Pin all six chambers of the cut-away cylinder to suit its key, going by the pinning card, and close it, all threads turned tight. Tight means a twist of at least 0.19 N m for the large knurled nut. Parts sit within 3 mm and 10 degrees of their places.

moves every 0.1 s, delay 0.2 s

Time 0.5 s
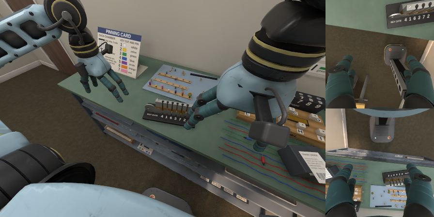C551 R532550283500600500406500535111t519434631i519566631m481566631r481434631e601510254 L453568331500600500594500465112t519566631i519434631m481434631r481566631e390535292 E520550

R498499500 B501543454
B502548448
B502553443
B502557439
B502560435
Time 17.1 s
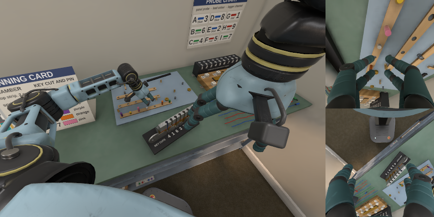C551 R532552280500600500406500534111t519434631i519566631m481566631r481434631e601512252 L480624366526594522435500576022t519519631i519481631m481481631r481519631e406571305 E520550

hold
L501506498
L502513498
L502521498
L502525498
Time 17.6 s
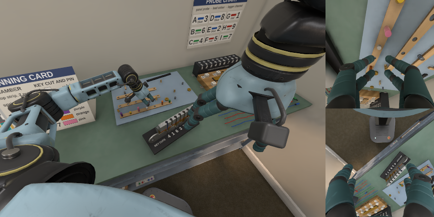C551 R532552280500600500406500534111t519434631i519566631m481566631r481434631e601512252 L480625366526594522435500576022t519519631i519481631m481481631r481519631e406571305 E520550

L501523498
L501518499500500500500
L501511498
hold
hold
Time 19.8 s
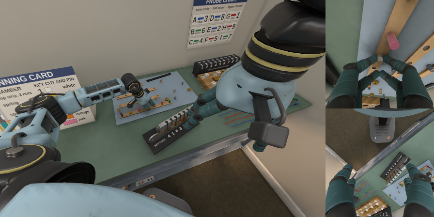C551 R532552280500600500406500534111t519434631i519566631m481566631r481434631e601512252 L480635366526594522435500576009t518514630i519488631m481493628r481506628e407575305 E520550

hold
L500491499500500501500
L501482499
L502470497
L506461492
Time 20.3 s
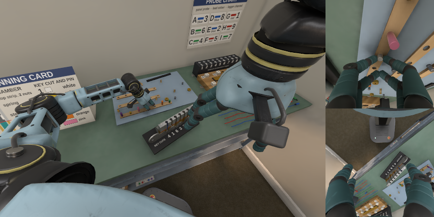C551 R532552280500600500406500534111t519434631i519566631m481566631r481434631e601512252 L480634366526594522435500576007t518513630i519489630m481493628r481505628e407574305 E520550

L516457481
L527457470500501500500
L536461460
L542465454
L545468451500501500500
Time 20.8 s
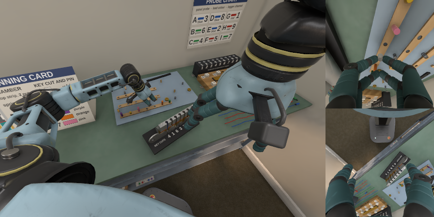C551 R532552280500600500406500534111t519434631i519566631m481566631r481434631e601512252 L484620362526594522435500576007t518512629i519490630m481493628r481505628e407571306 E520550

L546469450e525499517
L545470449
L544473451
L540482455499501500500
L534492462
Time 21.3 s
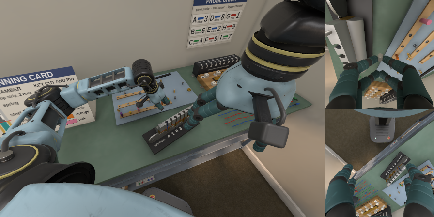C551 R532552280500600500406500534111t519434631i519566631m481566631r481434631e601512252 L501607344526594522436499577006t518512629i519490630m481493628r481505628e415571312 E520550

L523503473
L513511484
L505511492
hold
hold
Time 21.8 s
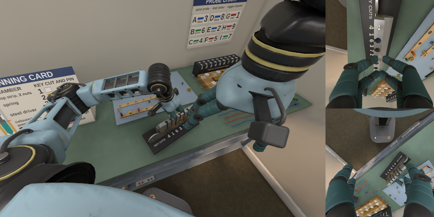C551 R532552280500600500406500534111t519434631i519566631m481566631r481434631e601512252 L513604330526594522436500577006t518512629i519490630m481493628r481505628e425572316 E520550

hold
hold
L501502499
L502504498
L502506498
L501506498
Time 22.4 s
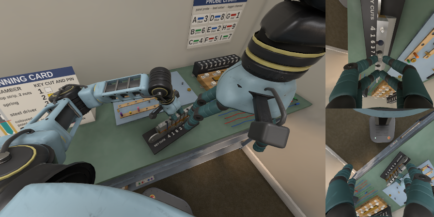C551 R532552280500600500406500534111t519434631i519566631m481566631r481434631e601512252 L514606330526594521437500577006t518512629i519490630m481493628r481505628e426573316 E520550

L500505499
L500504499
L500503499
hold
hold
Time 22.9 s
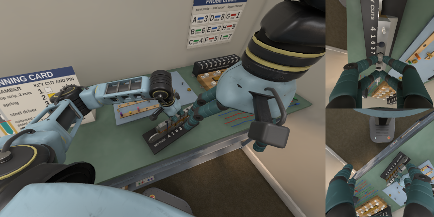C551 R532552280500600500406500534111t519434631i519566631m481566631r481434631e601512252 L514609330526594521437500577006t518512629i519490630m481493628r481505628e426574316 E520550

hold
Lt500494499i500511496m500506498r500494498
Lt500498499i500504498m500502499r500498499
Lt500501500i500499500m500499500r500501500
Lt500503500i500497500m500497500r500503500
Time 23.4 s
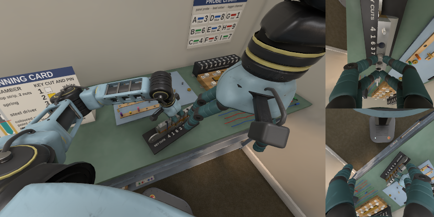C551 R532552280500600500406500534111t519434631i519566631m481566631r481434631e601512252 L514609329526594521437500577007t518513630i519490630m481493628r481506628e426574316 E520550

Lt500503500i500497500m500497500r500503500
Lm500497500
Li500496500m500495501r500506501
Lt500502501i500496501m500494502r500508502
Lt500502501i500496501m500494502r500508502
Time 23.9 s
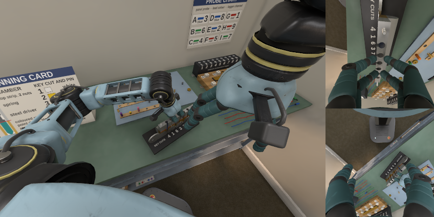C551 R532552280500600500406500534111t519434631i519566631m481566631r481434631e601512252 L514609330526594521437500577014t518516630i519486630m481490628r481509628e426574316 E520550

Lt500502501m500495502r500506502
L499498499m500496501
L499493499i500499500
L499486500t500501500
L498481508r500501500
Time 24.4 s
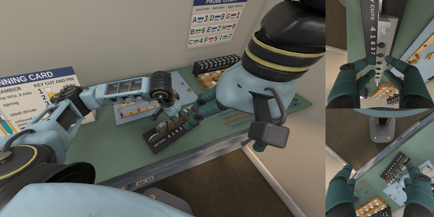C551 R532552280500600500406500534111t519434631i519566631m481566631r481434631e601512252 L514609330526594521437500577020t518518631i519482631m481482631r481518631e426574316 E520550

L496481518
L492490533
L489500545501499500500
L487510553
L485515558501498500500
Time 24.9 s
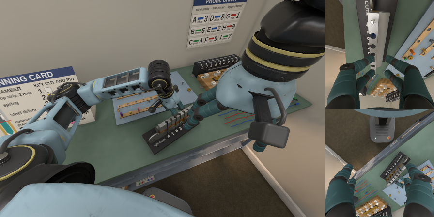C551 R532552280500600500406500534111t519434631i519566631m481566631r481434631e601512252 L513603335526594521437500577022t518519631i519481631m481481631r481519631e425572317 E520550

L485518560
L484520560
L485521558
L486522554501498500500
L489525544
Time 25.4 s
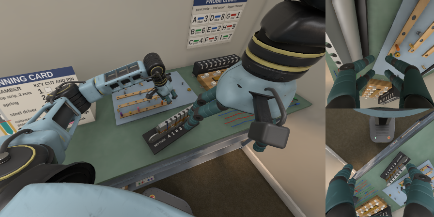C551 R532552280500600500406500534111t519434631i519566631m481566631r481434631e601512252 L507610359526594521436500577022t518519631i519481631m481481631r481519631e425572316 E520550

L491527533
L494525519
L497521509
L499514503
L500508500
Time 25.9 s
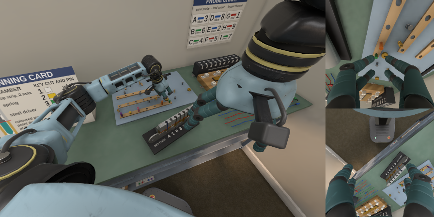C551 R532552280500600500406500534111t519434631i519566631m481566631r481434631e601512251 L503620374525594522434500576022t518519631i519481631m481481631r481519631e428574316 E520550

hold
hold
hold
hold
L500508498
L500516498500500499500
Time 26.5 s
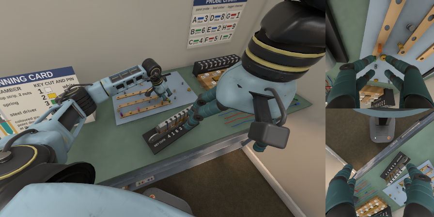C551 R532552280500600500406500534111t519434631i519566631m481566631r481434631e601512252 L503623375525594522434500575022t518519631i519481631m481481631r481519631e429575316 E520550

L500521499
L501520499
L501513499
L501507499501500500500
L500502498
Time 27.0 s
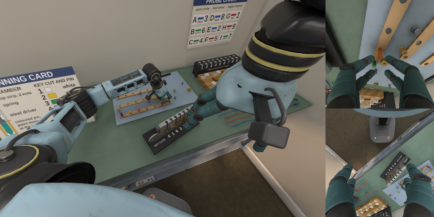C551 R532552280500600500406500534111t519434631i519566631m481566631r481434631e601512252 L503628375526594522434500575022t518519631i519481631m481481631r481519631e429577315 E520550

hold
hold
hold
L500499499t500495500i500505500m500504500r500496500
hold
Lt500495500i500505500r500496500
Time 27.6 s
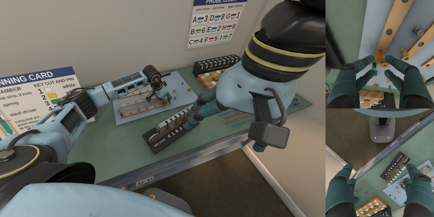C551 R532552280500600500406500534111t519434631i519566631m481566631r481434631e601512252 L503630375526594523434500575022t518519631i519481631m481481631r481519631e429578315 E520550

Lt500495500i500505500m500504500r500496500
Li500503500m500504500r500496500
Lt500498499i500503499m500502499r500497499
Lt500495497i500509496m500507497r500492497
Lt500492496i500515493m500512495r500488495
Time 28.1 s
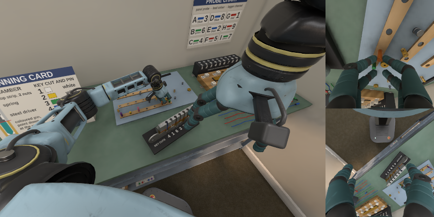C551 R532552280500600500406500534111t519434631i519566631m481566631r481434631e601512252 L503630375526594523434500575009t518512631i519487631m481487631r481513631e429578315 E520550

Lt500491496i500515493m500511495r500489495
Lm500508496
Lt500491496i500515493m500508496r500492496
hold
Lt500491497
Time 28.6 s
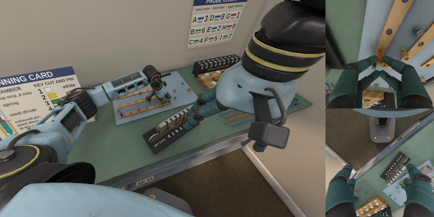C551 R532552280500600500406500534111t519434631i519566631m481566631r481434631e601512252 L503630375526594523434500575007t518511630i519489630m481494628r481506628e429578315 E520550

hold
hold
L500492499
L500484499
L501472497
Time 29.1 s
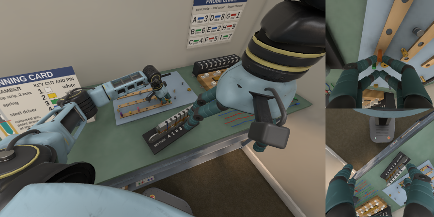C551 R532552280500600500406500534111t519434631i519566631m481566631r481434631e601512252 L503630375526594523434500575006t518511630i519489630m481494628r481506628e429578315 E520550

L502464493i500515494m500507497r500493497
L507459481500501500500
L512459467
L517461454499502500500e496488503
L520464446t500492497i500514494m500506498r500494498
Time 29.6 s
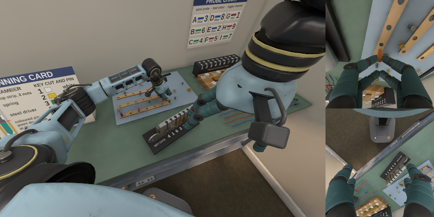C551 R532552280500600500406500534111t519434631i519566631m481566631r481434631e601512251 L504620373526594523434500575006t518511630i519488631m481494628r481506628e428575316 E520550

L521467443499502500500
L522468441
L521470442499502500500t500493497i500513494m500505497r500495497
L521472443i500512495m500504498r500496498
L519481449499502501500t500494498
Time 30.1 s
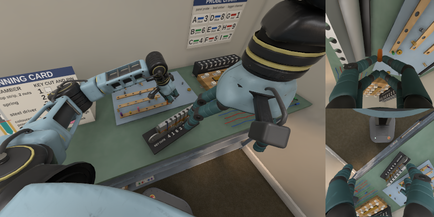C551 R532552280500600500406500534111t519434631i519566631m481566631r481434631e601512252 L512606354527594522436500577006t518511630i519489631m481494628r481506629e426571317 E520550

L516490456
L511502469
L506510482t500493497
L502510491i500511495
L501506496
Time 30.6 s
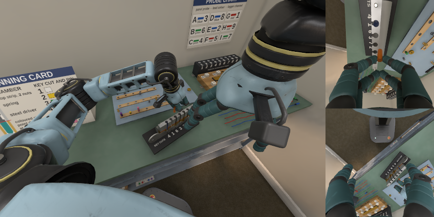C551 R532552280500600500406500534111t519434631i519566631m481566631r481434631e601512252 L519599335526594522437500578007t518512631i519489631m481494628r481506628e431570319 E520550

hold
hold
hold
L500501499
L501503499
L500505499
